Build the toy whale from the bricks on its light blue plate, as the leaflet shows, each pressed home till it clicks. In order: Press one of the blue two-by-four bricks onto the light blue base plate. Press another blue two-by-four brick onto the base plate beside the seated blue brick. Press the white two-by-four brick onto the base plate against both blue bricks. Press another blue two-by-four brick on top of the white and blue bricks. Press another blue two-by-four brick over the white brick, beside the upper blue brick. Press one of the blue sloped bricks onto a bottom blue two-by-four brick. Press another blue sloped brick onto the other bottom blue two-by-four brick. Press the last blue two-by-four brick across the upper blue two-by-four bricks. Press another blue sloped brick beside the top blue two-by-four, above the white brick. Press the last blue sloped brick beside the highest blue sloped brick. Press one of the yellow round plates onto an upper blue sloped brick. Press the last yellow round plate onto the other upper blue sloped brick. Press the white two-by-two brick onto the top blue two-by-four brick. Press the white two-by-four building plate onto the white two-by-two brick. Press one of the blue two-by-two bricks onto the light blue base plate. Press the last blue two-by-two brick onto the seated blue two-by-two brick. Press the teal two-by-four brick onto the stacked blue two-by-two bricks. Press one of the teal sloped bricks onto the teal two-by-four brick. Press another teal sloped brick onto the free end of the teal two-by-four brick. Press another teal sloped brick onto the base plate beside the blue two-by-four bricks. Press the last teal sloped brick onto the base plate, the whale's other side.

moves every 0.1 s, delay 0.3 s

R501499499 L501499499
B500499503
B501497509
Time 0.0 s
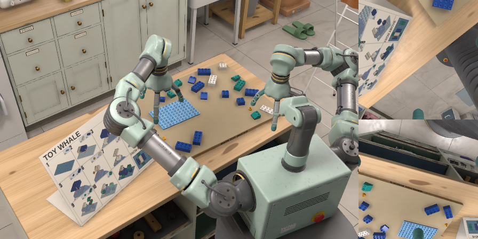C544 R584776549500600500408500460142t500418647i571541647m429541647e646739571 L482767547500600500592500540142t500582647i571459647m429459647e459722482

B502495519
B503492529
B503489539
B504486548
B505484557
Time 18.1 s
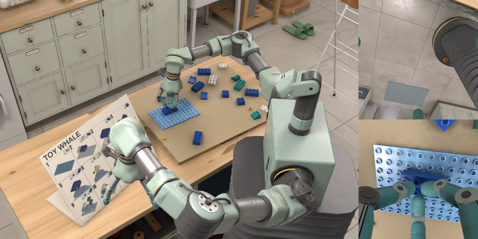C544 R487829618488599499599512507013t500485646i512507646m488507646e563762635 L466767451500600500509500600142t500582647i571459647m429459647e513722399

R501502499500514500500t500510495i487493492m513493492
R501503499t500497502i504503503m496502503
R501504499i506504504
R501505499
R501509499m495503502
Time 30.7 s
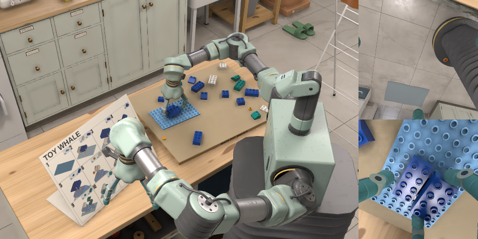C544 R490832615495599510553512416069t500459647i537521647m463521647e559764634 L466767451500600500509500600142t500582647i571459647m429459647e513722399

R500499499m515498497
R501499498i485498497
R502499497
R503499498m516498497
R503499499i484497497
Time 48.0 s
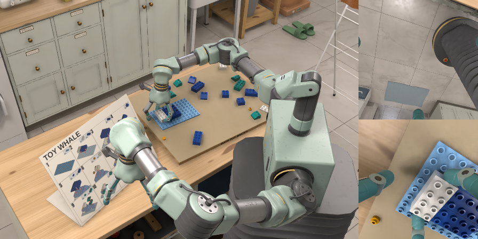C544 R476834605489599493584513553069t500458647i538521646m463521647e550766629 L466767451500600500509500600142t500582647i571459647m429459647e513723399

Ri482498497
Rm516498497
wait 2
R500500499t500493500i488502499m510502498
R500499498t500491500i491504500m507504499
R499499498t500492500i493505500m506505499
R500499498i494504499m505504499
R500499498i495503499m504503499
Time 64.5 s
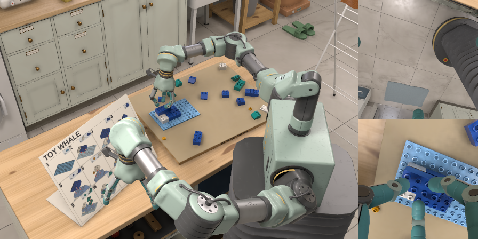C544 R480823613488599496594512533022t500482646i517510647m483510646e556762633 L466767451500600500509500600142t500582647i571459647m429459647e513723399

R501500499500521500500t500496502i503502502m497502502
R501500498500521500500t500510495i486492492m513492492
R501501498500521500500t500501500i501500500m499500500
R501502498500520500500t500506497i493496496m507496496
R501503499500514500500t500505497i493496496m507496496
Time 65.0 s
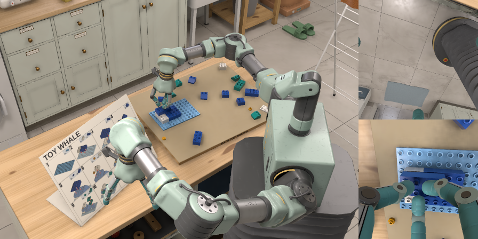C544 R480824613488599500599512501013t500485646i512507645m488507645e556763632 L466767451500600500509500600142t500582647i571459647m429459647e513723399

R501503499t500511494i486492491m515492491
R501503499t500508497i490494494m510494494
R501505499t500501500i498499499m502499499
R501509499t500494503i507504504m493504504
R501513499m493504504
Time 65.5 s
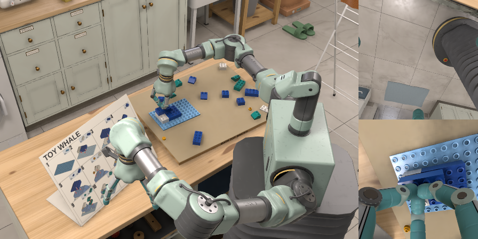C544 R480826613488599502597512479000t500492643i506503642m494503642e555764632 L466767451500600500509500600142t500582647i571459647m429459647e513723399

R502517499t500493504i506504504
R502520499t500497502i506505505m493505505
R501520500t500499501i506505505m493505505
R501517501t500503498i501503502m498502502
R501511501t500507497i498500500m502499500
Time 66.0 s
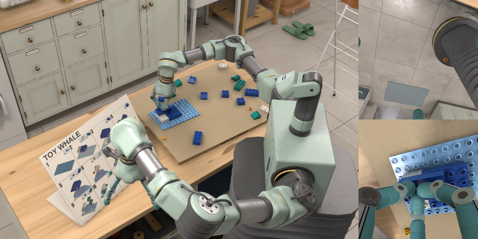C544 R480828612487599503597513479003t500487646i507502642m494503642e555765632 L467767450500600500509500600142t500582647i571459647m429459647e512723399

R501505501t500506498i498501500m501500501
R502497501t500507498i496499499m504499500
R502490501t500506497i495498498m504498499
R503484500t500503498i496499499m503498499
R502479499t500501499i498500500m501499500
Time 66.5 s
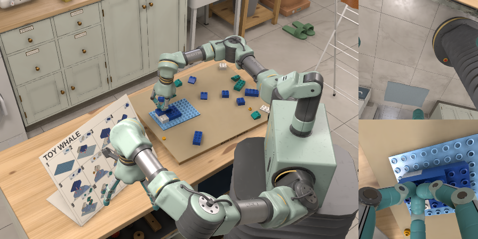C544 R480828612488599502597513479000t500490645i507503642m495503642e554765632 L466768450500600500509500600142t500582647i571459647m429459647e512723399

R503484498t500495502i505504504m493504504
Ri505504503
hold
hold
hold
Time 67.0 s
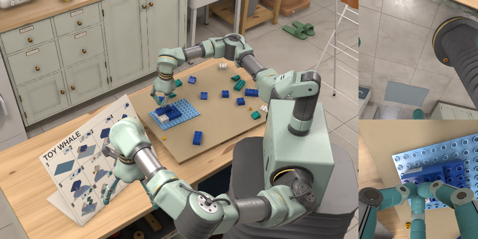C544 R480822613488599502597512479005t500489645i509505645m491505645e555762632 L466767451500600500509500600142t500582647i571459647m429459647e513723399

R501498499
hold
R501497499
R501497499
hold
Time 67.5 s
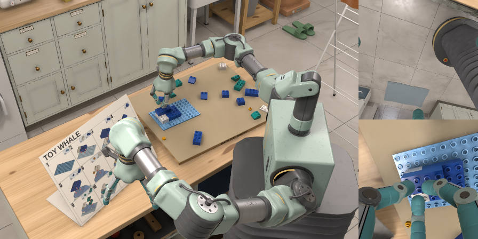C544 R480822613488599502597512479012t500486646i512507647m488507647e555762632 L466767451500600500509500600142t500582647i571459647m429459647e513723399

hold
hold
R504499495t500491500i507504500m493504500
R507499492t500483500i515508500m486509500
R509500490t500477500i521512500m480512500
R510500490t500475500i523514500m477514500
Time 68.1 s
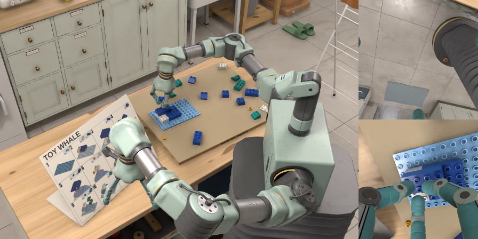C544 R480822613488599502597512479015t500484647i513508646m486508647e555762632 L466767451500600500509500600142t500582647i571459647m429459647e513723399

R512501487t500479500i520512500m480511500
R515501484500499500500
R517502481
R519502481e505498501
R520502479500499500500
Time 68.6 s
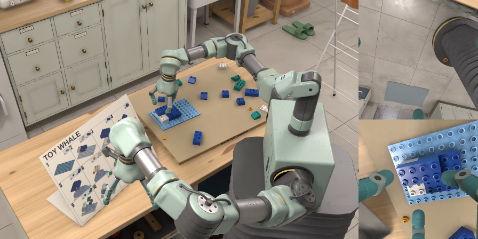C544 R484823608488599502597512479078t500452647i540523647m460523647e557763633 L466767451500600500509500600142t500582647i571459647m429459647e513723399

R522502477
R523502475
R523503475500499500500
R523503475
R523503476500499501500
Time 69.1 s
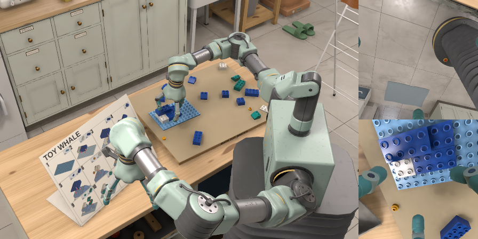C544 R493824599488599502597512481086t500449647i544526647m456525647e561763634 L466767451500600500509500600142t500582647i571459647m429459647e513723399

R523503476
R523503476500499500500
R521503477500499500500
R519503479
R517504482
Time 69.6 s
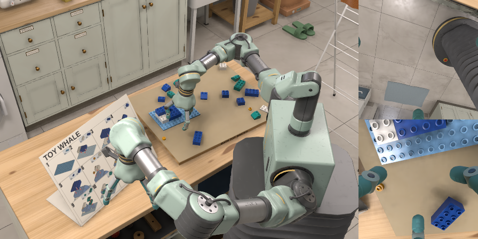C544 R503826588487599502597513482086t500449647i544526647m456525647e562764635 L466767451500600500509500600142t500582647i571459647m429459647e513723399

R516504483500499500500
R513505486
R510504489
R508505492
R507504493
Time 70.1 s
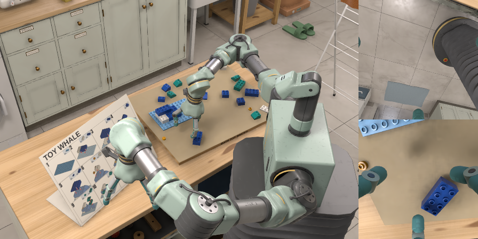C544 R511828580487599502598513483086t500449647i544526647m456525647e561765635 L466767451500600500509500600142t500582647i571459647m429459647e513723399

R506503495
R503500497
hold
hold
hold
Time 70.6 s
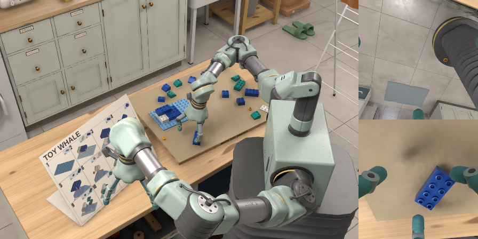C544 R513831578487599502598513483086t500449647i544526647m456525647e560767634 L466767451500600500509500600142t500582647i571459647m429459647e513723399

hold
R500499500
R500500500
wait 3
R502505499
R502511499500500501500
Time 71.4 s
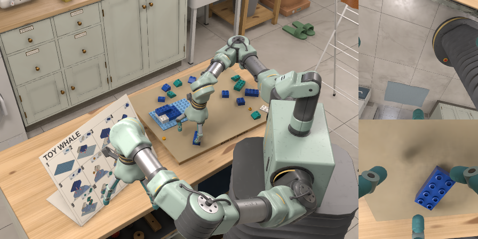C544 R513831578487599502598513483086t500449647i544526647m456525647e560767634 L466767451500600500509500600142t500582647i571459647m429459647e513723399

R502516499
R502514500
R501508500
hold
R501499499
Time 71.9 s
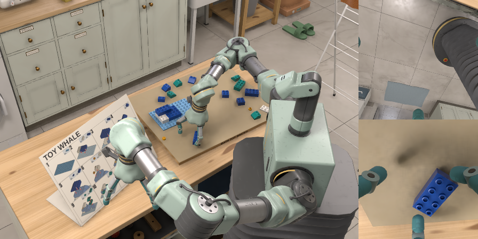C544 R513836578486599502598514483086t500449647i544526647m456525647e560769634 L466767451500600500509500600142t500582647i571459647m429459647e513723399

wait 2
Rt500505500i496497500m504498500
hold
R501499499501500501500t500505500i496497500m504498500
Rt500505500i496498500m504498500
Rt500505500i496498500m504497500
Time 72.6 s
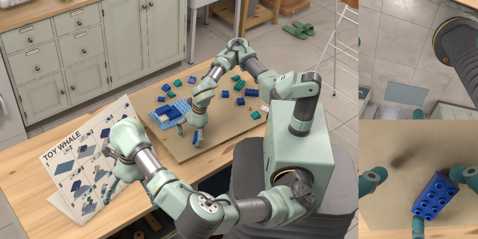C544 R513837578486599502598514483078t500453647i541523647m459524647e560769634 L466767451500600500509500600142t500582647i571459647m429459647e513723399

R501498499500500501500t500503499i496498499m504498499
Rt500505499i492496499m508496499
R501498500500500500500t500508498i487493497m513493497
R501499500500500499500t500509498i485493497m514493497
R500498500t500496501i498501500m502502500
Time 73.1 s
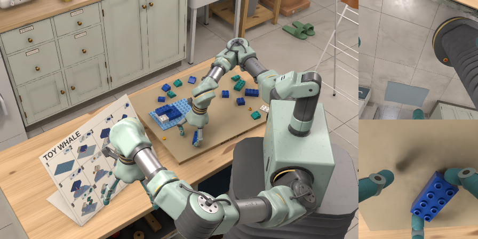C544 R513836578485599503597516483068t500460646i538520646m462520646e560769634 L466767451500600500509500600142t500582647i571459647m429459647e513723399

R499491501500500499500t500493502i498504501
R495483505500501499500
R487477514500507500500i496503500m504502500
R478477524500515500500
R468480534500526500500i495500500
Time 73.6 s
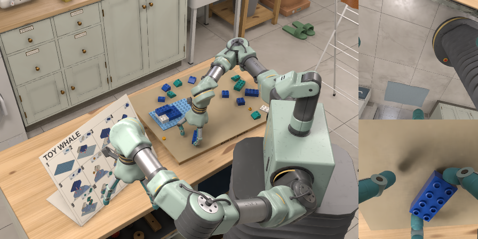C544 R512833579486599503598514483070t500459647i538522647m462521647e560768634 L466767451500600500509500600142t500582647i571459647m429459647e513723399

R462484541500535500500m505500500
R459488543500540500500
R459489543500541500500i494498499m506499500e483495494
R462490540501536500500e480494492
R467490536501530500500m506498499
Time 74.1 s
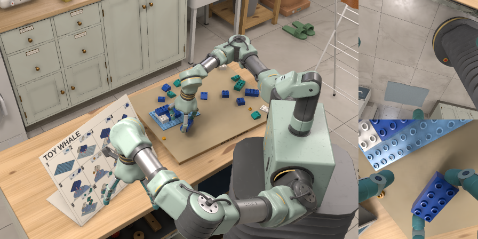C544 R497826595489599508580513442071t500459647i538523647m462523647e559766634 L466767451500600500509500600142t500582647i571459647m429459647e513723399

R474491528501519501500i493498499m507498499
R481493520501511501500i493498499
R490495511m508498499
Ri492497499
R500498500i492497498m508497498
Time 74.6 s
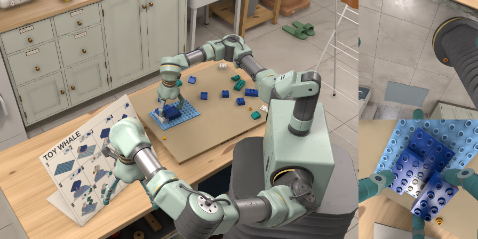C544 R484823609493599511555513418070t500459647i538522647m462522647e553763631 L466767451500600500509500600142t500582647i571459647m429459647e513723399

Rm508497498
Ri491498498m509497498
hold
R501501499500501500500i491499499
R502507499499501499500
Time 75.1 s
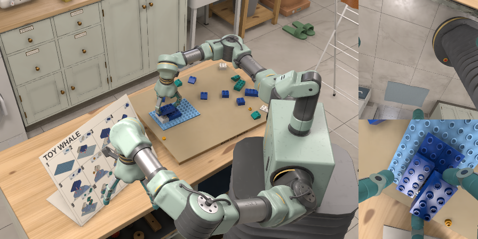C544 R483823610493599512554514417069t500459647i538520646m462520647e552763631 L466767451500600500509500600142t500582647i571459647m429459647e513723399

R502513499498502499500i490500499m510499499
R502516500
R501514500
R501509501m511499498
R501504501i489499498
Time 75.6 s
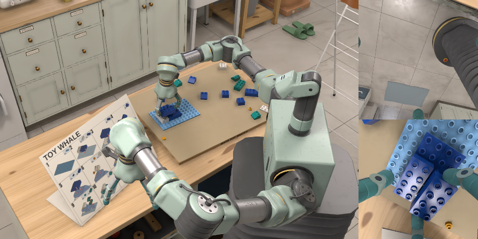C544 R483827610494599510553512416069t500459647i537521647m462520647e552765631 L466767451500600500509500600142t500582647i571459647m429459647e513723399

R500500499m511499498
Rm511499498
R501500497m512499498
R502500498i488499498
R503500499m512499498
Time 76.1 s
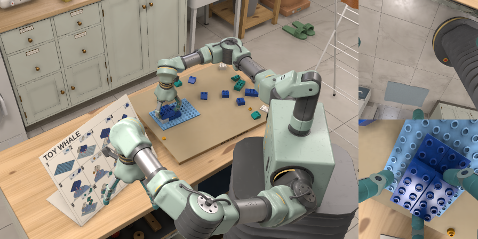C544 R483830610494599510553512416069t500459647i537521646m463521647e552767631 L466767451500600500509500600142t500582647i571459647m429459647e513723399

hold
R502500500i487499498m513499498
hold
R501501500
Rm514499498
hold
Ri486499499
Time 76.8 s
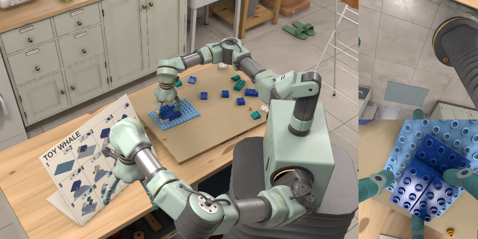C544 R483830610494599510553512416069t500459647i537521646m463521646e552767631 L466767451500600500509500600142t500582647i571459647m429459647e513723399

hold
Rt500494500i492502499m509502499
R501500500t500490500i496505500m505504500
R500500501t500492500i497506500m504505500
R500499501i498505500m502505500
R500499501i499504500m501504500
Ri500503500m500502500
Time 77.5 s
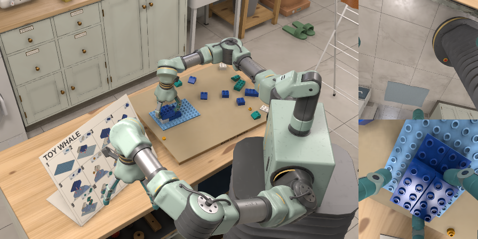C544 R483830610494599510553512416075t500451647i538523647m462523647e552767631 L466767451500600500509500600142t500582647i571459647m429459647e512723399

R501498501i501502500m499502500
R500498501m499501500
Ri502501500m498501500
Ri504499500m498500500
Ri504498500m496498500
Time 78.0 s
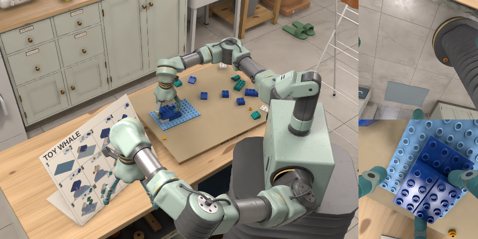C544 R482830611494599510553512416082t500449647i539527647m461527647e552767631 L466767451500600500509500600142t500582647i571459647m429459647e513723399

Ri503498500
hold
hold
R501488499m499500500
R502476500500500499500
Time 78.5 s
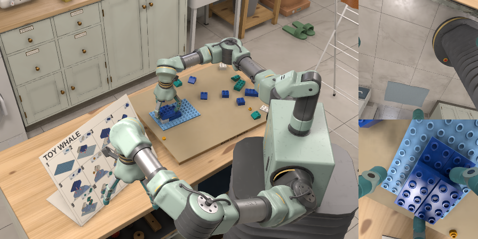C544 R482830611494599510553512416085t500449647i543526647m457526647e552767631 L466767451500600500509500600142t500582647i571459647m429459647e513723399

R504458502501500497500
R509452504501500494500
R518469508501500493500
R526497513501500492500
R525520513501500493500
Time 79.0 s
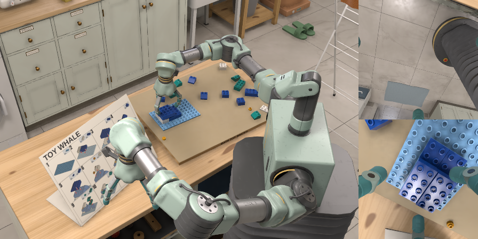C544 R484817613498599511553510416085t500449647i544526647m456525647e552761631 L466767451500600500509500600142t500582647i571459647m429459647e513723399

R516525509
R507520503500500498500
R503513500
R501509499
R501508498
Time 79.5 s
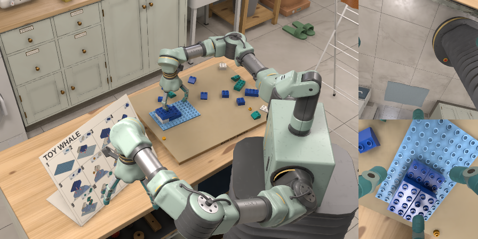C544 R491823617505599512554507416085t500449647i544526647m456525647e555762632 L466767451500600500509500600142t500582647i571459647m429459647e513723399

R501510499
R502513500
R502516501m497501501
R502517501m496502502
R503515502m495503503
